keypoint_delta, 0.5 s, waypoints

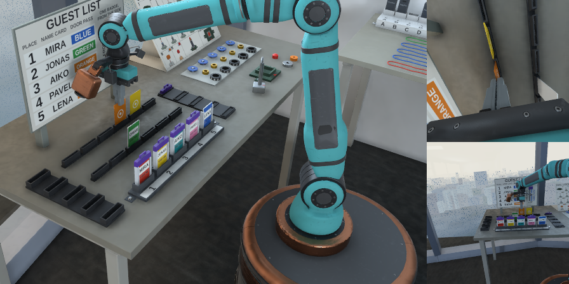R -242 790 1345, 0 100 0, 87 0 -50, 1. Camera 1666, 3 57 82, 100 -6 0

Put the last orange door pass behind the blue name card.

R510432499504499498497499503
